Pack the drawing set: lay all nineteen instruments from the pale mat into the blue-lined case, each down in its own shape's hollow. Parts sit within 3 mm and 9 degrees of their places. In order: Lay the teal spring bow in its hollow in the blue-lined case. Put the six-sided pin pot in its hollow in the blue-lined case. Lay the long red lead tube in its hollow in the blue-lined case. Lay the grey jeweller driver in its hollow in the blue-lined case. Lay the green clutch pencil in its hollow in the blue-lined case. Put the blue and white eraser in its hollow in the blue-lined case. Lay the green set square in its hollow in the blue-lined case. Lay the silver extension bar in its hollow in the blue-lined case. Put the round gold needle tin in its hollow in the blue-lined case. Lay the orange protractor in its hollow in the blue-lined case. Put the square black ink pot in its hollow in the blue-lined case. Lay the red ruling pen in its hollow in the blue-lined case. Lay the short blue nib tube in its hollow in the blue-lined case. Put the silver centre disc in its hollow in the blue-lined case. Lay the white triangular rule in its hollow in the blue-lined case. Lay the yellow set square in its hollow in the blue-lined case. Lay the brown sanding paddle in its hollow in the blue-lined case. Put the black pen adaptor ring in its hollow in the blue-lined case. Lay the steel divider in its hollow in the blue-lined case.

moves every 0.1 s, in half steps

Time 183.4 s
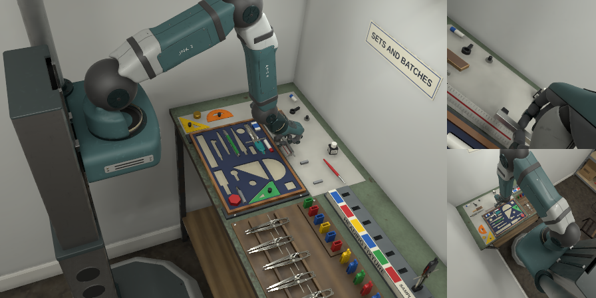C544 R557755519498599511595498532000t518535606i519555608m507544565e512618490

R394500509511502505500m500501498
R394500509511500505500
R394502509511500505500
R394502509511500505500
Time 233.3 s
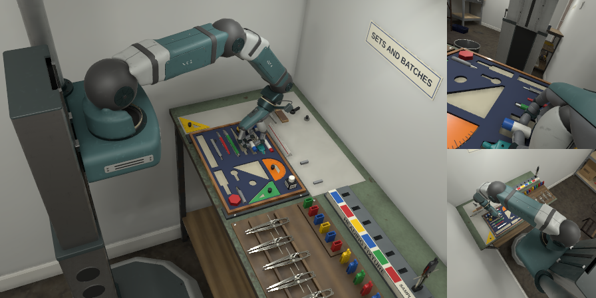C544 R531762522510593464403500474002t518534606i518558608m506544563e506652510

R500508500500500500500t500502499i500498499
Rt500499500i500501500
R500500500t500496501i500503500
Rt500495500i500504499
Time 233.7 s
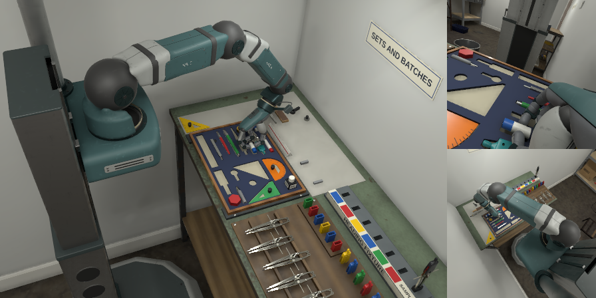C544 R531763522510593464403500474005t518532606i518560608m506544563e506654510

hold
hold
hold
Rt500497500
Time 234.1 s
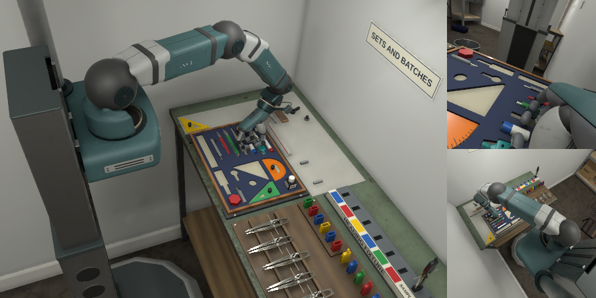C544 R531763522510593464403500474009t518530606i518563607m506544563e506653510

Rt500497501
hold
hold
R502482500
